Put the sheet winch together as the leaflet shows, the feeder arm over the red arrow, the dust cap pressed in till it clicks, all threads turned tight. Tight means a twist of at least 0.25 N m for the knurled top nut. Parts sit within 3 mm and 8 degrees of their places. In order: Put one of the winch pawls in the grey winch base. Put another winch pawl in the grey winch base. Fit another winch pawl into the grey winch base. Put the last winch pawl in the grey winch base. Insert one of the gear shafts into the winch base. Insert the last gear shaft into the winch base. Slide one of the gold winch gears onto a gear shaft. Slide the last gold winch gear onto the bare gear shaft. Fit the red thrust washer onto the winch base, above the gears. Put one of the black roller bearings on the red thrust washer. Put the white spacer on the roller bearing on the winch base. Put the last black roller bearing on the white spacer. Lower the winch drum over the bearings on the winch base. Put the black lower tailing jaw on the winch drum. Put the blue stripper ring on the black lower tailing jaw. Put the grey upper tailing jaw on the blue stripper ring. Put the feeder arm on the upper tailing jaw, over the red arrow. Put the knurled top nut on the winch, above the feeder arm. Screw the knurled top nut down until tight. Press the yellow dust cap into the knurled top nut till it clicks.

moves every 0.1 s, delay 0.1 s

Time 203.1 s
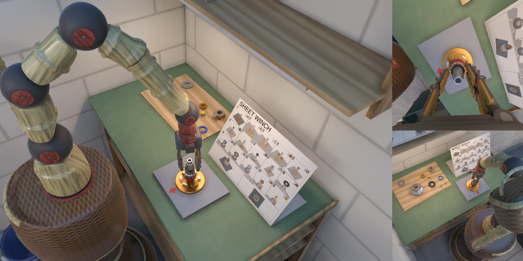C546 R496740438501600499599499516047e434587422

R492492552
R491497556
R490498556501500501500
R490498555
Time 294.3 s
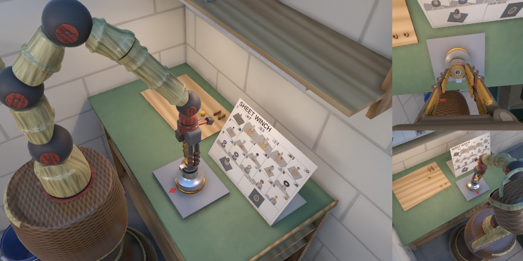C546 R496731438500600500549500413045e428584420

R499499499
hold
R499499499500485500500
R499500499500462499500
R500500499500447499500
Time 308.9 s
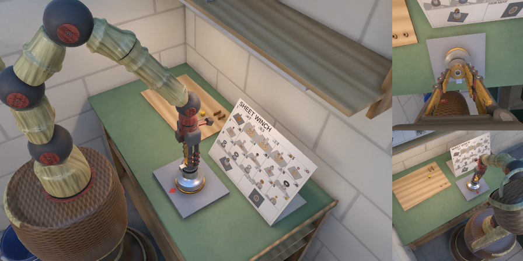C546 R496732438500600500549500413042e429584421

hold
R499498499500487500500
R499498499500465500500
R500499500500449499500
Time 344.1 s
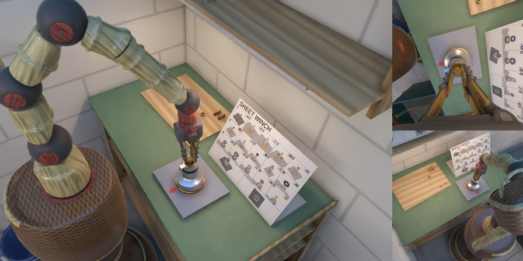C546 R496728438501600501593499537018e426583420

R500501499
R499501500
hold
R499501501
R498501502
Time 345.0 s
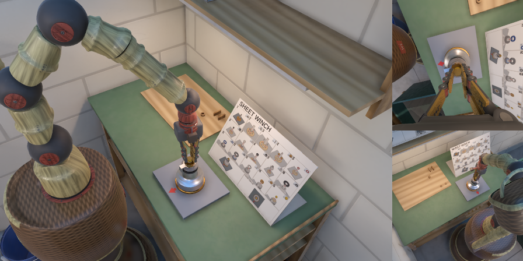C546 R496728438501600500593500537018e426583420

hold
R500501502
R500501500
R499500499
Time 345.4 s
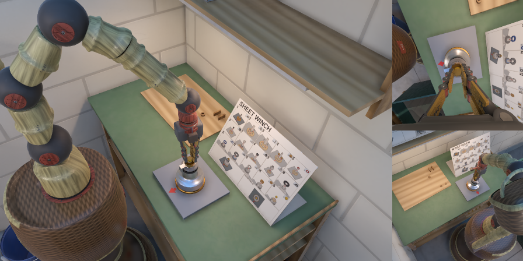C546 R496728438500600500593500537018e427583420

R499500498
R498500497
hold
R498501497
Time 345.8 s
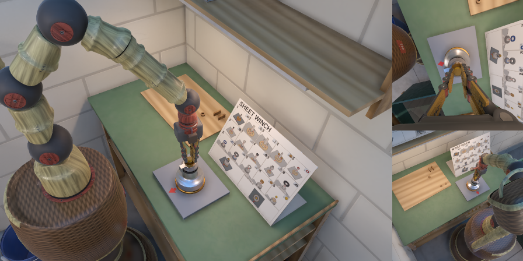C546 R496728437501600501593499537018e426583419

R498501498
hold
R499501498
R500501498
R500501497
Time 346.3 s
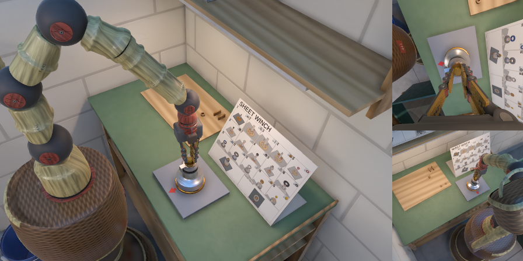C546 R496728437501600501593499537018e426583419

R500501496
hold
R500501496499502500500
hold
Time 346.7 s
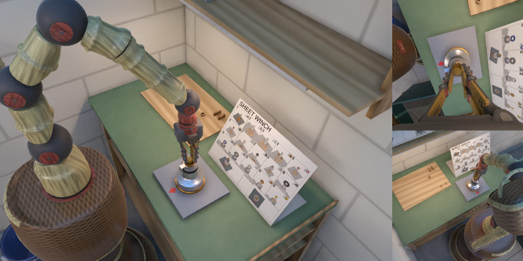C546 R496728437501600501593499536018e426583419

R500500498
R500499499
R499498500
R499499501
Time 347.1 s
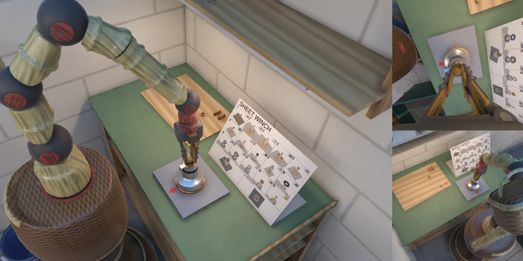C546 R496728437500600501594500535018e426583419

R499500501
R499501500
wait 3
R499502499
hold
hold
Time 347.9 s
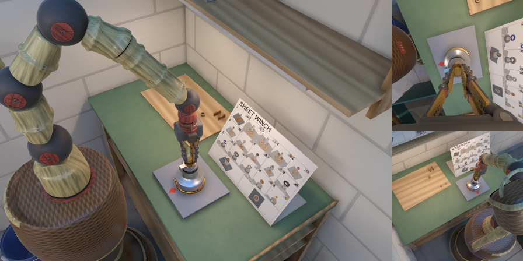C546 R496728438501600500594499535018e426583420

R499503499500499500500
R499505500500498500500
R499506500
R499507500
hold
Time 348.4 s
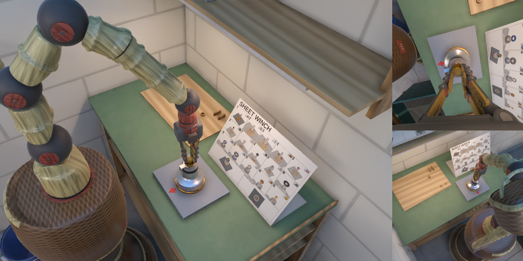C546 R496729438501600500593499537018e427583420

hold
R499504500
R499502500501500500515
R499501500
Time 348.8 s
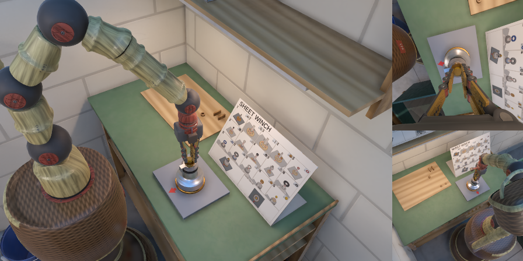C546 R496729438500600500593500537018e427583420

hold
hold
hold
hold
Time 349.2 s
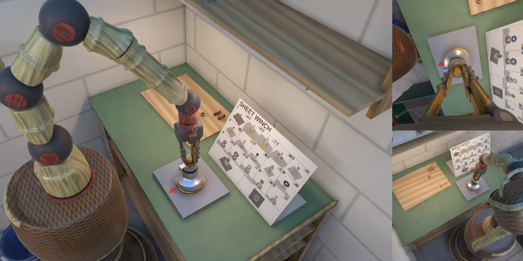C546 R496729438500600501593500537033e427583420

hold
hold
hold
hold
R499489499
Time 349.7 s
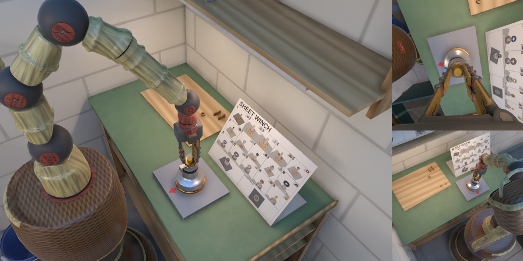C546 R496729438500600501593499537034e426583420

R499477498
R497464492
R494458484500500500540
R489462471500500500540
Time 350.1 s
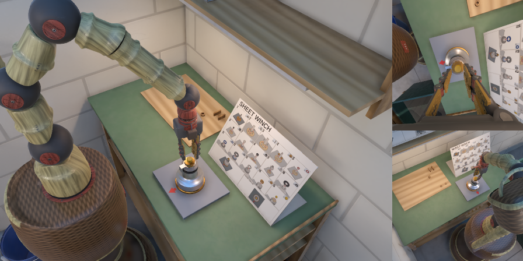C546 R496721437501600501593499537034e420580418

R486472459500500500540
R484480453499500501540
R485482453499500501540
R488486462499500500540
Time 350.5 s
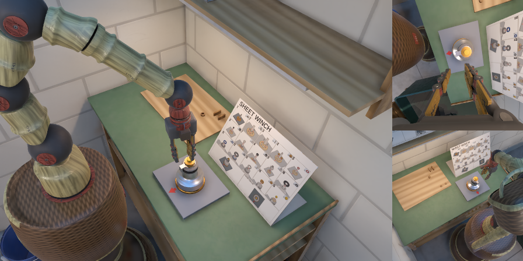C546 R490708419501600501593498537046e404575411

R490490472499500501539
R494494485
hold
R499499500499500500500
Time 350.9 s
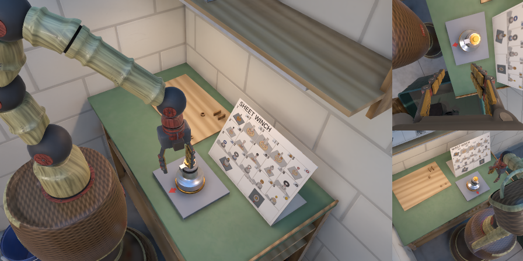C546 R487704410501600501593499537077e401574410

hold
hold
hold
R499499499
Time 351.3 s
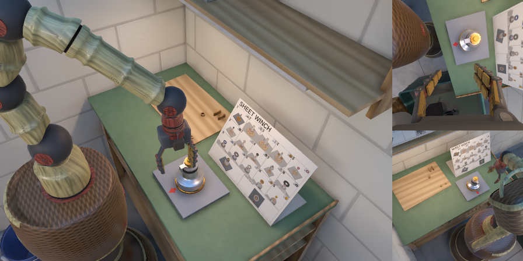C546 R487704410501600501593499537089e401574410

hold
hold
hold
hold
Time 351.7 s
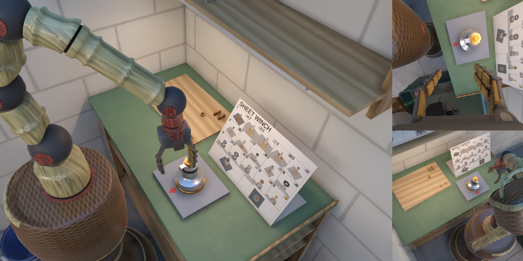C546 R487704410501600501593499537089e401574410

hold
hold
hold
hold
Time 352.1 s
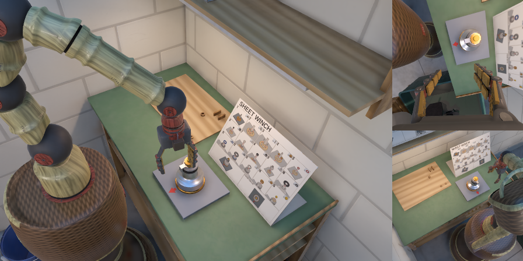C546 R487704410501600501593499537089e401574410

done
